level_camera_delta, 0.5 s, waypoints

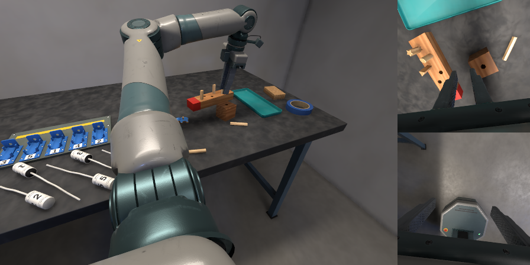R 417 285 126, 0 100 0, 31 0 -95, 128. L 109 310 727, -14 98 12, 28 15 -95, 30. Camera 1272, 0 60 80, 100 0 0

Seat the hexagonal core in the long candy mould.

R500500500500500500500 L548522419484519567500
